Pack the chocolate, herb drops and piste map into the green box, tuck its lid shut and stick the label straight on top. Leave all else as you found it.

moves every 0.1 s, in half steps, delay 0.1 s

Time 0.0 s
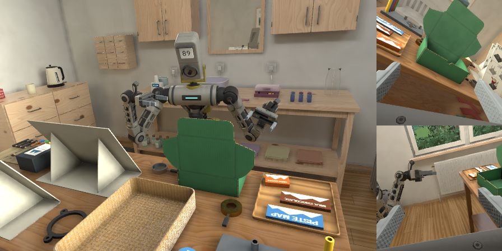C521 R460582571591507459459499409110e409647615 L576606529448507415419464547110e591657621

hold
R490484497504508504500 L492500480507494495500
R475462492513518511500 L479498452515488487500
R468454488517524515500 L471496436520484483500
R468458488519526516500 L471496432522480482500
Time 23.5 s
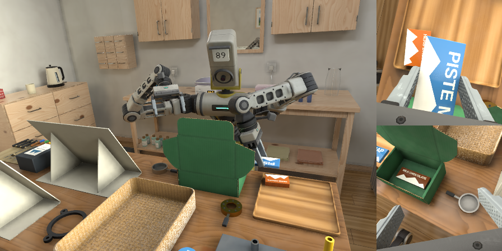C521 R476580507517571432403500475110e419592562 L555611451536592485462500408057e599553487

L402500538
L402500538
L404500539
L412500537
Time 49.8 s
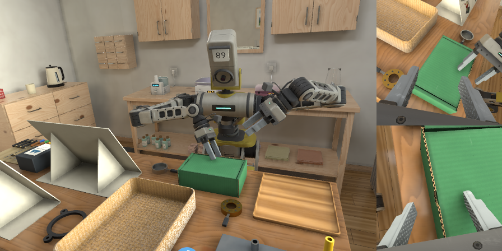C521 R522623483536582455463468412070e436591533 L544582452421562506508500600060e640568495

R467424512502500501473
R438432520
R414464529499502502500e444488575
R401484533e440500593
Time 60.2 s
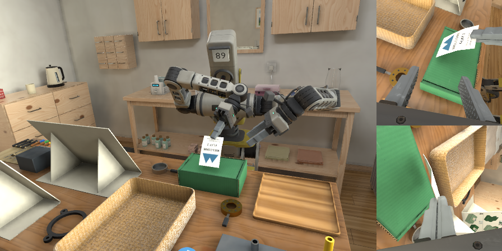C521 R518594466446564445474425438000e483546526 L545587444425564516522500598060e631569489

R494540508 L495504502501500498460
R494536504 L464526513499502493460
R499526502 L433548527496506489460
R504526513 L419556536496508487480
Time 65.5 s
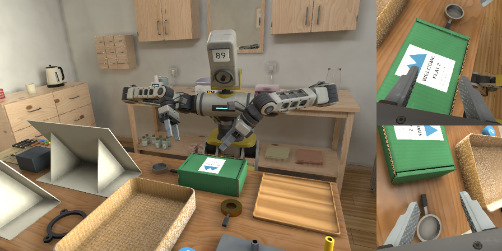C521 R479603491515574435466442426060e418573576 L529599466432572514521501598060e632566491

L558438451504484515500
L558438451502486514500e533500523
L553442453502486514500e524498519
L532464471e515504510
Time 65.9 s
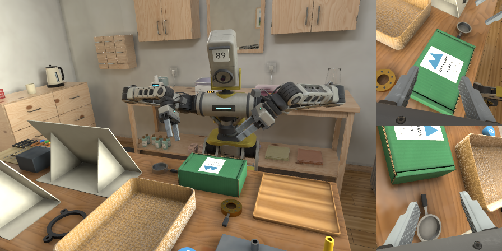C521 R479603491515574435466442426060e418573576 L542585455423564507510501600060e640567496

L511490492501496503500e504502502
hold
L498502499500500500500
hold
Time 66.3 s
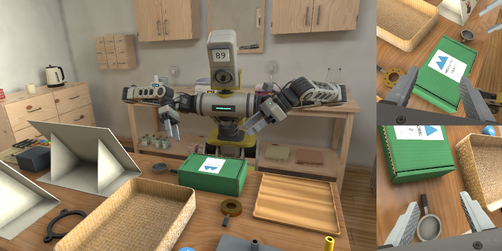C521 R479603491515574435466442426060e418573576 L545582453421562505506500600060e640567496

hold
L499500502
hold
hold
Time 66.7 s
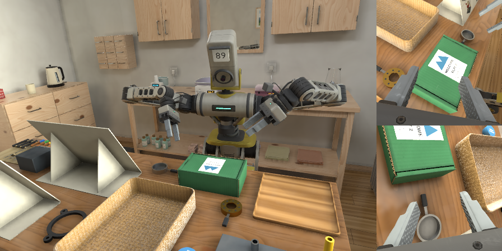C521 R479603491515574435466442426060e418573576 L545582453421562505507500600060e640567496

hold
hold
hold
hold
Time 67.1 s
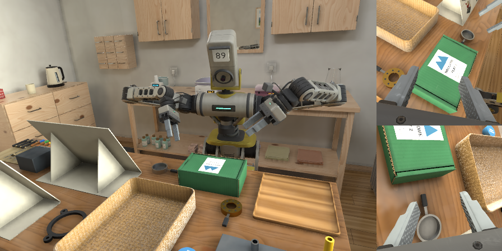C521 R479603491515574435466442426060e418573576 L545582453421562505507500600060e640567496

done
